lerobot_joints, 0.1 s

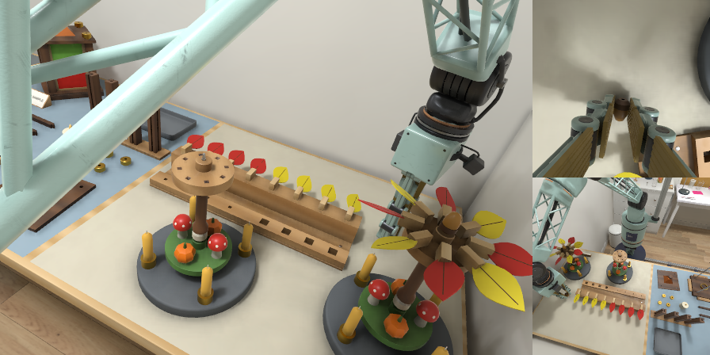R joints 19 52 73 0 55 89, 927 -313 41, 0 0 -100, -95 31 0, 19. Torso joints 18. Camera 303 -232 512, 77 26 -58, 42 -90 15
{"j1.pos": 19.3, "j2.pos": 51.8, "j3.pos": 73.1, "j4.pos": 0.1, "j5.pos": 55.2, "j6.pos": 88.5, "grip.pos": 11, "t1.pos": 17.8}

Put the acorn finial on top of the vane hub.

{"j1.pos": 19.0, "j2.pos": 49.4, "j3.pos": 74.6, "j4.pos": 0.1, "j5.pos": 56.0, "j6.pos": 88.9, "grip.pos": 5, "t1.pos": 17.9}
